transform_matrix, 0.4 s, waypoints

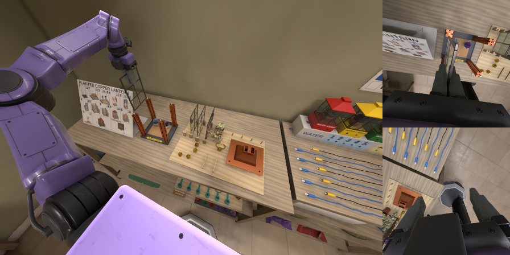R 461 -479 400, 0 0 -100, -71 -71 0, 94. L 506 544 366, 5 1 -100, 13 -99 0, 7. Base. Head 26 50. Camera 119 34 694, 58 28 -77, 44 -90 0
right matrix: 0.707 -0.707 0.003 0.461 -0.707 -0.707 -0.003 -0.479 0.004 0.001 -1.000 0.400; gripper: 0.094
left matrix: 0.990 0.130 0.055 0.506 0.130 -0.991 0.010 0.544 0.056 -0.003 -0.998 0.366; gripper: 0.007
base: 0.000 0.000 0.000
head: 0.455 0.873

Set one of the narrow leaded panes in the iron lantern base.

right matrix: 0.707 -0.707 0.003 0.461 -0.707 -0.707 -0.003 -0.480 0.004 0.001 -1.000 0.400
left matrix: 0.990 0.131 0.056 0.506 0.131 -0.991 0.008 0.545 0.056 -0.001 -0.998 0.358; gripper: 0.000
